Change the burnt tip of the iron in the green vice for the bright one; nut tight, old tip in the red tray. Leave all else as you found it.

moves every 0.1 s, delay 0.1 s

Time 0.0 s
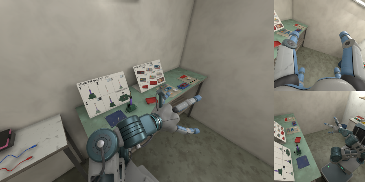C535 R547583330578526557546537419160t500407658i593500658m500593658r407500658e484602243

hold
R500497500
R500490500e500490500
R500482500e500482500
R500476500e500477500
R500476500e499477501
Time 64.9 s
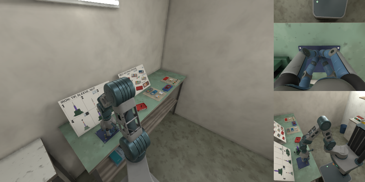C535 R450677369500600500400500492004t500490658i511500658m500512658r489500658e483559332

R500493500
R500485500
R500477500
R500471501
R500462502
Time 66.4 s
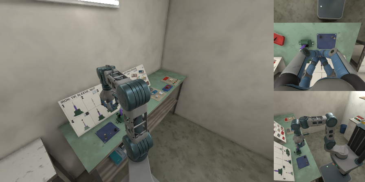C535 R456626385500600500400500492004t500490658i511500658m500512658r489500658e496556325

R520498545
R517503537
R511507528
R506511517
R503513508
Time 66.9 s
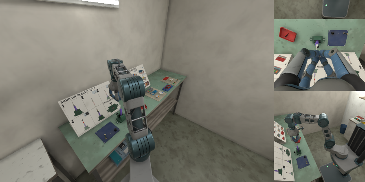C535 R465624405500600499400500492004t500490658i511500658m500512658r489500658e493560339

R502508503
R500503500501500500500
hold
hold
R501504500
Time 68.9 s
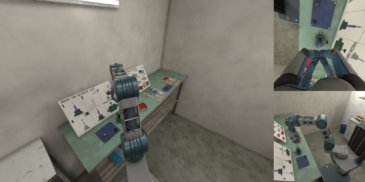C535 R466633407500600500482500598004t500490658i511500658m500512658r489500658e488560339

R500501499
hold
Rt500503499i495501497m500494497r506501497
hold
R500501500
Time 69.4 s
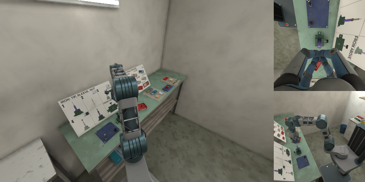C535 R466633407500600500492500600004t500490658i511500658m500512658r489500658e487560339

R500506500
R500511500
R500512500
R500510499t500502499i496501498m500495498r505501498
Rt500501499i499500499m500498499r502500499
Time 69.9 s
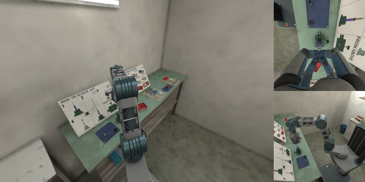C535 R466637407500600500491500600004t500489658i512500657m500512658r489500658e487560339

Rt500499500i501500500m500501500r499500500
R499500499t500496500i503500500m500503500r497500500
Rt500494500i505500500m500505500r495500500
Rt500493500i506500500m500507499r493500499
R500500500500501500500t500496500i504500500m500505499r495500499
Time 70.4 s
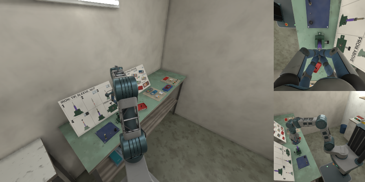C535 R466638407500600500491500600013t500485658i515500657m500516658r485500658e487560339

Rm500501500r498500500
hold
hold
R500493501m500499500e504500501
R501484502
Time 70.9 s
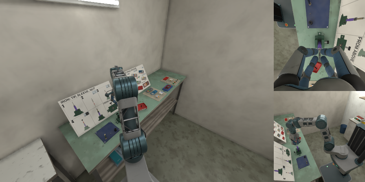C535 R466638407500600500492500600018t500482658i518500658m500519658r482500658e487560339

R502474502
R500468499t500499500i501500500m500501500r499500500
R496471494
R494479489
R489490479
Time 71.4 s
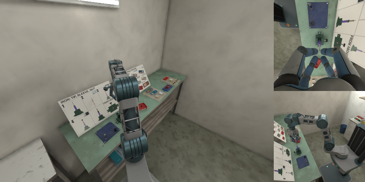C535 R465624405500600500492500600019t500481658i519500658m500519658r481500658e488559337

R484499468
R480503459
R477505455
R476507454
R477510454
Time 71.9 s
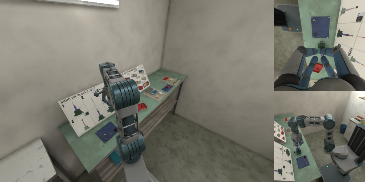C535 R455625387500600500492500600019t500481658i519500658m500519658r481500658e488556324

R479517456
R480524460
R483533466
R486540472
R490545480
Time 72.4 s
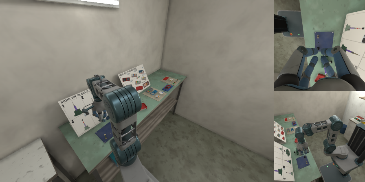C535 R445638366501600500492500600019t500481658i519500658m500519658r481500658e488556311

R493546487
R496544492
R499539495
R500530498r500500499
R500520500
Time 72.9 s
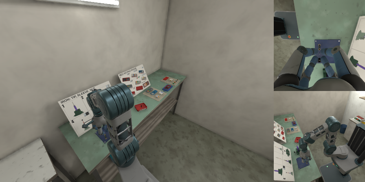C535 R442660360501600500492501600019t500481658i519500658m500519658r481500658e482556314

R500510501
hold
hold
hold
R500506500
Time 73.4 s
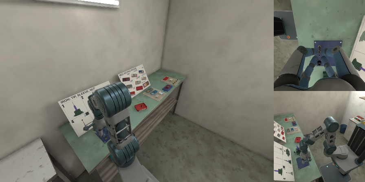C535 R442664360501600500492500600019t500481658i519500658m500519658r481500657e480556317

R500513500
R500516500
R500514499
R501508499
hold
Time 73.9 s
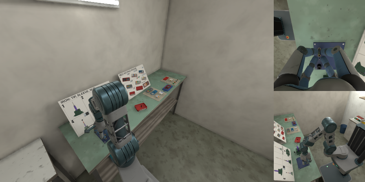C535 R442671360501600500492500600019t500481658i519500658m500519658r481500657e477557320

R500500501
Rt500506499i495500500m500495500r504500500
hold
Rt500506500i495500500m500495500r504500500
Rt500505500i495500500m500494500r505500500
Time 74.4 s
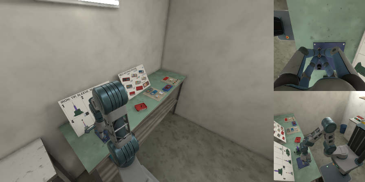C535 R442671360501600500492500600009t500487657i515500658m500515658r484500657e477557320

Rt500505500i495500500m500494500
Rt500500499i494500500m500499500r505500501
Rt500502499i498500499m500496498r501500499
hold
hold
Rm500497498
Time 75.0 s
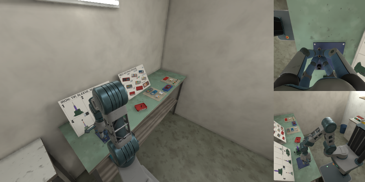C535 R442671360500600500492500600006t500488658i513500658m500513658r487500658e477557320

hold
hold
R500493500
R500485500
R500477500e514498489
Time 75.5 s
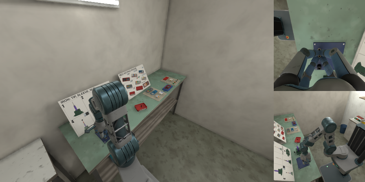C535 R442670360500600500492500600006t500488658i513500658m500513658r486500657e477557319

R500471500e516498488
R501462501
R501454502
R502449504
R503447506
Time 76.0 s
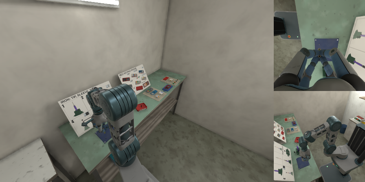C535 R443649361500600500492500600006t500488658i513500658m500513658r486500657e487556310

R504447508
R505448510
R508451517
R512455524
R516464532
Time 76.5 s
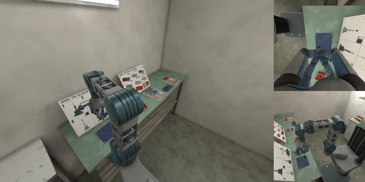C535 R445624366500600500492500600006t500488658i513500658m500513658r486500657e489556309

R519473538
R518485539500500500500
R517494536e503501528
R517498534e506503530
R520499539e503505531
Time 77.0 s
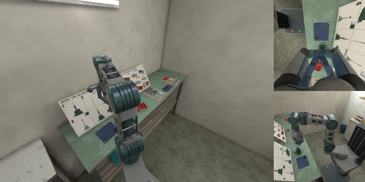C535 R455612385500600500492500600006t500488658i513500658m500513658r486500657e489557324

R522500544e499507533
R520501541
R517501534
R512504523
R507507513
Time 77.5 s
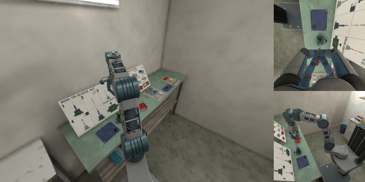C535 R465612405500600499492501600006t500488658i513500658m500513658r486500657e489560339

R503505506
hold
hold
hold
R500505499
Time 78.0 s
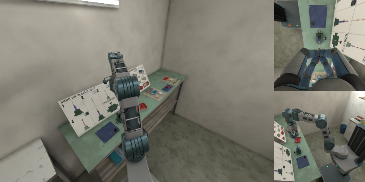C535 R466614407500600500492500600006t500488658i513500658m500513658r486500657e489561340

R499511499
R499517499
R499520499
R500517499
R500512499
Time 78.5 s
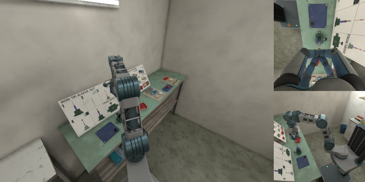C535 R466621407500600500492500600006t500488658i513500658m500513658r486500657e489560339

R500509500
R500508500
R500505500
R500502500500496500500
R500501500500479500500
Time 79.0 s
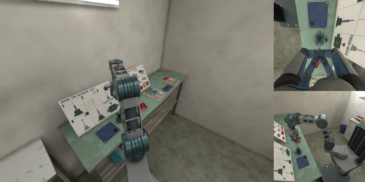C535 R466625407500600500492500600006t500488658i513500658m500513658r486500657e489560339

R500501500500461500500e500499499
R501501500500449500500
R501500499500445500500
R501501500500444500500
R501501500500445500500
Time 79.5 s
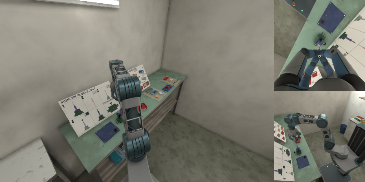C535 R466626407500600500430500571006t500488658i513500658m500513658r486500657e491560339

R500501500500446500500
R501501500500451500500
R501501500500470500500
R500501500
hold
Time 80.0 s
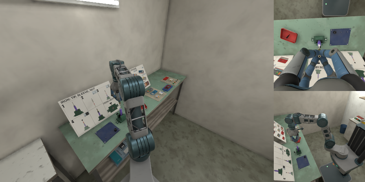C535 R466626407500600500400500493006t500488658i513500658m500513658r486500657e494561340

R500500500500500500500
hold
hold
R500505500
R500510500
R500514500
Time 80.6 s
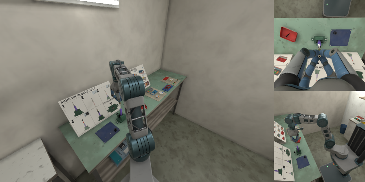C535 R466627407500600500400500492006t500488658i513500658m500513658r486500657e494561340

R500516500
R499516501
R499515501
R500512500
R500508500m500498499r501500500
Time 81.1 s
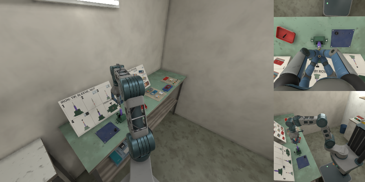C535 R466635407500600500400500492006t500488658i513500658m500513658r486500657e494561341

R500504500t500501500i499500500m500499500
Rt500499500i501500500m500501500r499500500
Rt500496500i503500500m500503500r497500500
Rt500494500i506500500m500505500r494500500
Rt500493500i506500500m500505500
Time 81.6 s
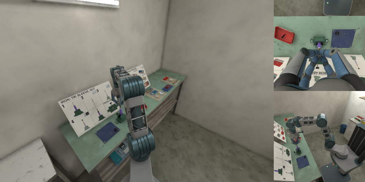C535 R466638407500600500400500492009t500487658i514500658m500515658r485500657e494561342

Rt500496499m500503499r497500500
Ri502500499
hold
hold
hold
R500495500
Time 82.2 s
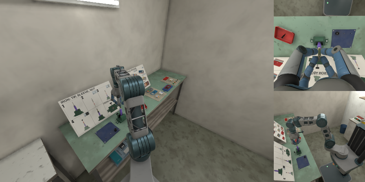C535 R466638407500600500400500492020t500481657i520500657m500519657r481500657e494561342

R500489500500502500500i499500500
R499486500501508500500
R499485499500514500500
R500483500500518500500
R501482500500519500500
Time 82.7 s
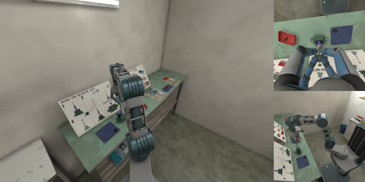C535 R466631407500600500400500506020t500481657i519500657m500519657r481500657e493561340

R499482497500520500500
R498484493500520500500t500494500i506500500m500506500r494500500
R496489486500519500500
R494496479500519500500
R491505470499519500500
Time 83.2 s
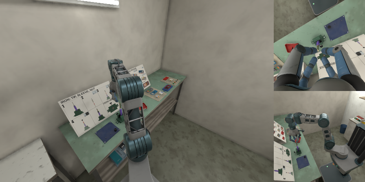C535 R465624403500600501409499542029t500475657i523500657m500524657r476500657e492559336

R489513464499519500500
R489521464500519500500
R491525468500519500500
R493524476499519500500e502499487
R496522485499520500500
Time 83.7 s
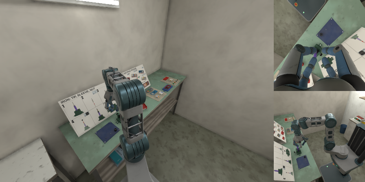C535 R460633386500600501429499571031t500475657i525500657m500525657r475500658e493556323

R497522489500520500500
R496524490500519500500
R497526491500519500500
R499528493500519501500
R499530494500519501500
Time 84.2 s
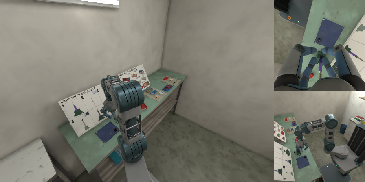C535 R458648380500600501463500593031t500475657i525500657m500525657r475500658e491556321

R498531494500519500500
R498526496500518500500
R499520497500516500500
R500526497500510500500
R500535497
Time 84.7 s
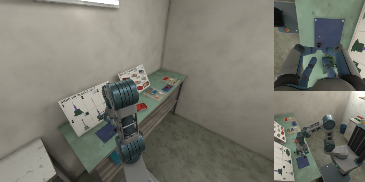C535 R457660378501600500490500600031t500475657i525500657m500525657r475500658e487557324

R500533498
R500523499
R500511500
hold
hold
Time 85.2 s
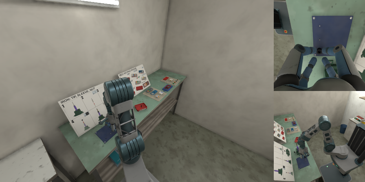C535 R457673377501600500491500600031t500475657i525500657m500525657r475500658e482558331

hold
R500506499
R500512499
R500515500
R500513500
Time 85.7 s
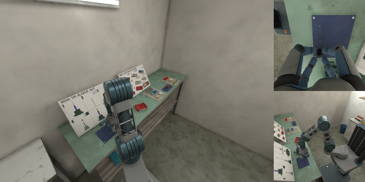C535 R457676377501600500491500600031t500475657i525500657m500525657r475500658e481559332

R500508500
hold
R500500500
Rt500504500i496500500m500496500r505500500
hold
Rt500504500i496500500m500495500r505500500
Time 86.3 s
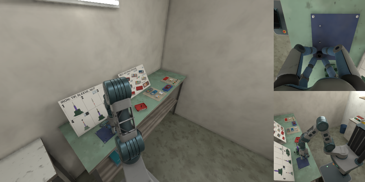C535 R457679377501600500491500600028t500477657i523500657m500523657r477500658e480560335

Rt500504500i495500500m500495500r505500500
Rt500504500m500495500r505500500
Rt500504500i495500500m500495500r505500500
Rt500501500i499500500m500499500r501500500
Rt500505497i491500495m500491495r509500495
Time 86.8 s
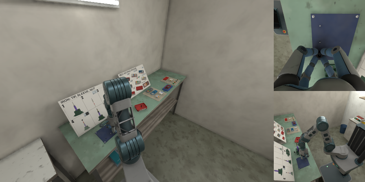C535 R457679377501600500491500600018t500481658i519500658m500518658r482500658e480560335

Rt500510494i483500490m500483490r518500490
Rt500514492i477500487m500478487r523500486
hold
Ri479500488
Rt500512494
